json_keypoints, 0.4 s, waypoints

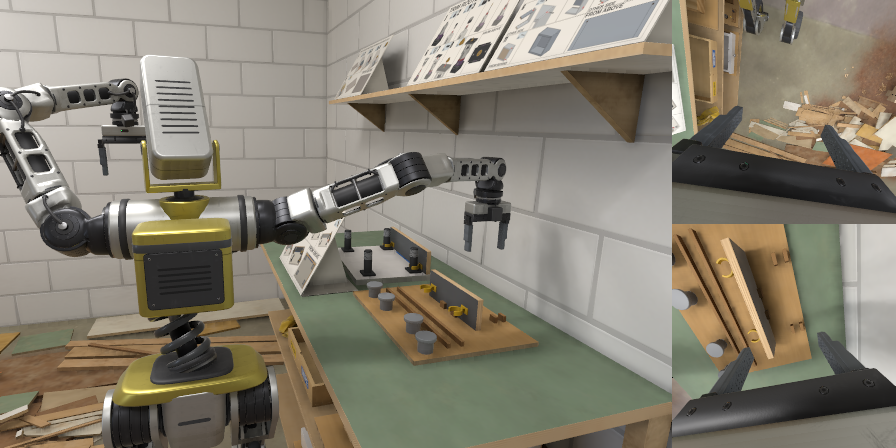R 51 -764 1055, 0 0 -100, -4 -100 0, 90. L 373 153 1246, 0 0 -100, 0 100 0, 110. Base. Camera -931 -49 1371, 93 -28 -22, -28 -96 1
{"right": {"points": [51.3, -763.6, 1175.4, 53.3, -708.8, 1055.3, 48.4, -818.7, 1055.5]}, "left": {"points": [373.3, 153.0, 1365.9, 373.2, 217.9, 1245.9, 373.5, 87.9, 1246.0]}, "base": [0.0, 0.0, 0.000]}

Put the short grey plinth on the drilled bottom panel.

{"right": {"points": [88.5, -708.1, 1154.3, 89.1, -653.2, 1034.3, 88.7, -763.2, 1034.4]}, "left": {"points": [373.4, 153.3, 1365.9, 373.3, 218.1, 1245.8, 373.5, 88.1, 1245.9]}, "base": [-0.3, 0.0, 0.000]}
